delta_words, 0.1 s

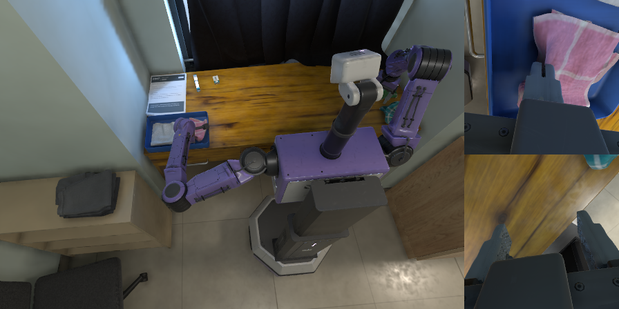R 644 1015 842, 0 100 0, 76 0 -65, 80. L -253 1143 716, -3 93 36, -8 -36 93, 2. Base. Camera 1179, -4 88 47, 100 4 0

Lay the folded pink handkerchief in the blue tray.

R right 0 L down 6 near 3 tipnear 3 close 2 B500500500
